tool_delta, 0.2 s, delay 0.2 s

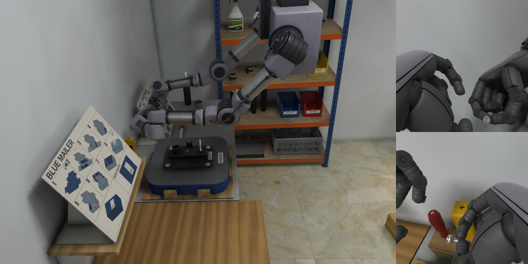R -333 891 1492, 10 69 -71, -99 13 -1, 0, tips 16 37 108, 21 50 109, 5 44 67, -12 41 59, -27 39 54. L -333 842 1450, -15 72 68, 74 54 -41, 19, tips 15 -23 108, 23 -70 110, 5 -44 74, -11 -40 66, -27 -37 59. Base. Camera 1143, -4 52 85, 100 7 0

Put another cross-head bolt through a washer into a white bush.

R516504501500500496501t501503499i500497498m500500500r500500500l500500500 L499500508500500500501t500500500i500500500m500500499r500500500l500500500 B500500500
